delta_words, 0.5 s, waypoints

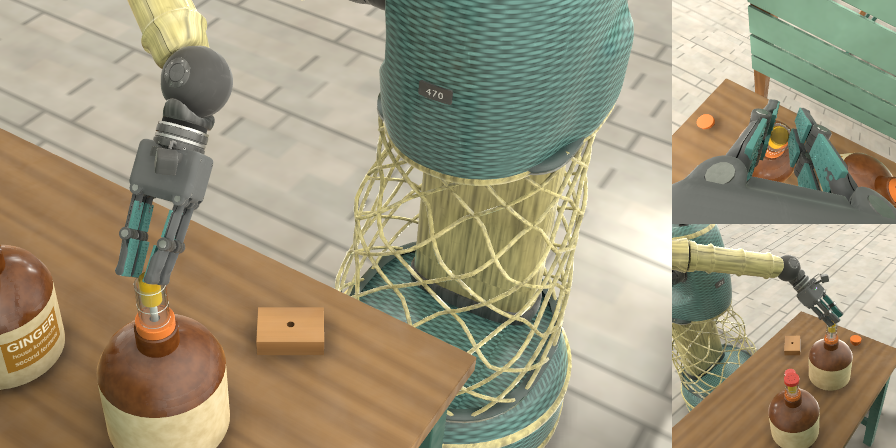R -213 900 912, -25 70 -67, -93 1 36, 24. Camera 1970, 1 67 74, 100 -2 0

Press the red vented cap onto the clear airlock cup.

R right 0 tipaway 0 open 50
